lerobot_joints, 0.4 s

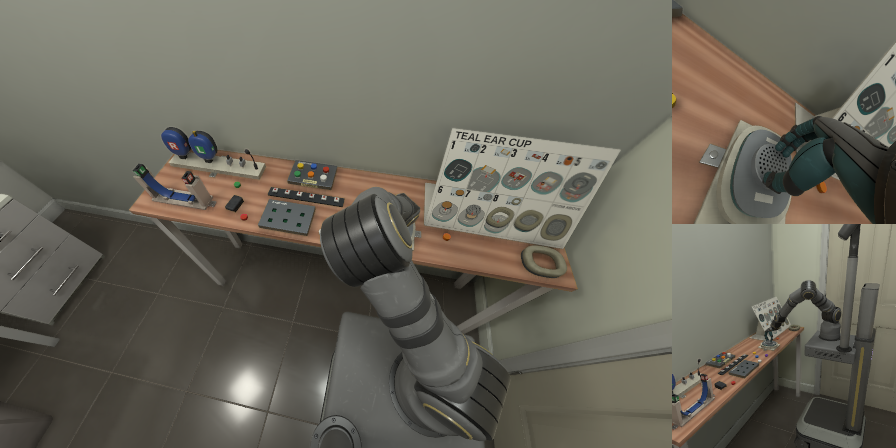R joints -66 44 -54 122 70 7 -16, 486 64 813, 1 0 -100, 92 -40 1, 30, tips 13 18 104, 20 60 105, 6 61 105. Torso joints 516. Base. Camera 7 173 1476, 55 10 -83, 19 -98 0
{"j1.pos": -65.5, "j2.pos": 43.9, "j3.pos": -54.4, "j4.pos": 122.1, "j5.pos": 69.6, "j6.pos": 6.6, "j7.pos": -16.1, "grip.pos": 38, "thumb_x.pos": 13.1, "thumb_y.pos": 17.6, "thumb_z.pos": 104.0, "index_x.pos": 19.8, "index_y.pos": 59.9, "index_z.pos": 105.0, "middle_x.pos": 5.6, "middle_y.pos": 61.1, "middle_z.pos": 104.6, "t1.pos": 515.8, "forward.pos": 0.0, "left.pos": 0.0, "turn_left.pos": 0.0}

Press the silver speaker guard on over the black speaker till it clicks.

{"j1.pos": -62.2, "j2.pos": 44.8, "j3.pos": -50.4, "j4.pos": 121.1, "j5.pos": 70.9, "j6.pos": 4.8, "j7.pos": -17.6, "grip.pos": 39, "thumb_x.pos": 12.6, "thumb_y.pos": 18.5, "thumb_z.pos": 104.3, "index_x.pos": 19.7, "index_y.pos": 61.2, "index_z.pos": 105.3, "middle_x.pos": 5.6, "middle_y.pos": 61.5, "middle_z.pos": 104.8, "t1.pos": 514.5, "forward.pos": 0.0, "left.pos": -0.1, "turn_left.pos": 0.0}
